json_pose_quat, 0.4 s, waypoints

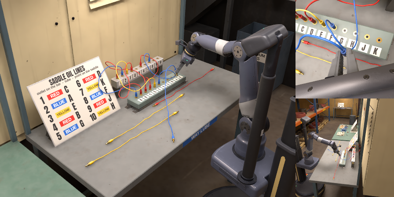R 591 40 1002, 34 33 -88, 70 -72 0, 10. Base. Camera -729 1206 1937, 68 -49 -54, -59 -81 0
{"arm": {"position": [0.591, 0.040, 1.002], "rotation": [0.093, -0.898, -0.365, -0.228], "gripper": 0.010}, "base": [0.000, 0.000, 0.000]}

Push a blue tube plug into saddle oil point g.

{"arm": {"position": [0.645, 0.085, 0.968], "rotation": [0.103, -0.891, -0.249, -0.365], "gripper": 0.000}, "base": [0.001, 0.001, 0.000]}
